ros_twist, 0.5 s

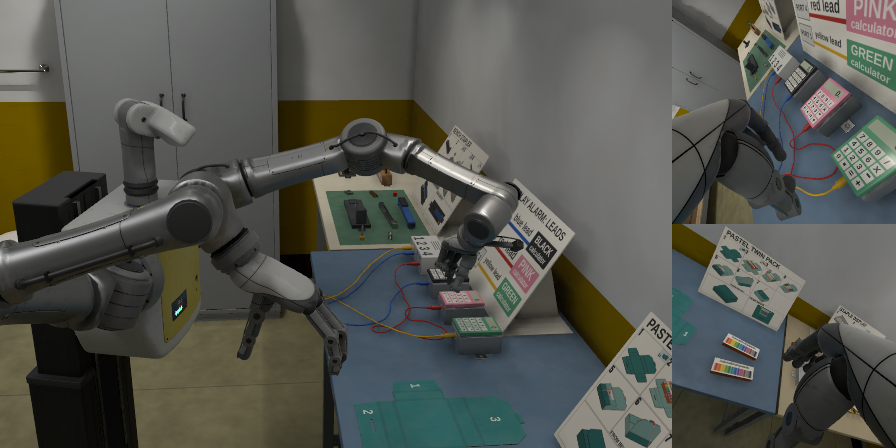R 442 -450 378, 0 0 -100, 100 0 0, 104, tips 9 -10 133, 25 112 135, 6 113 135, -11 113 131. L 663 247 159, -24 -6 -97, 24 -97 0, 10, tips 17 -32 122, 18 -69 124, 7 -47 80, -11 -44 71. Base. Camera 619 -1275 886, -13 92 -36, 99 15 1

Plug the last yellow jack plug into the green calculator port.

right_twist: {linear: {x: 0.000, y: 0.000, z: 0.000}, angular: {x: 0.00, y: 0.00, z: 0.00}}
right_gripper: {position: 0.104}
right_thumb: {thumb_x: 0.000, thumb_y: 0.000, thumb_z: 0.000}
right_index: {index_x: 0.000, index_y: 0.000, index_z: 0.000}
right_middle: {middle_x: 0.000, middle_y: 0.000, middle_z: 0.000}
right_ring: {ring_x: 0.000, ring_y: 0.000, ring_z: 0.000}
left_twist: {linear: {x: -0.001, y: 0.001, z: 0.018}, angular: {x: 0.00, y: 0.00, z: 0.00}}
left_gripper: {position: 0.009}
left_thumb: {thumb_x: 0.000, thumb_y: 0.000, thumb_z: 0.000}
left_index: {index_x: 0.000, index_y: 0.000, index_z: 0.000}
left_middle: {middle_x: 0.000, middle_y: 0.000, middle_z: 0.000}
left_ring: {ring_x: 0.000, ring_y: 0.000, ring_z: 0.000}
cmd_vel: {linear: {x: 0.000, y: 0.000}, angular: {z: 0.000}}
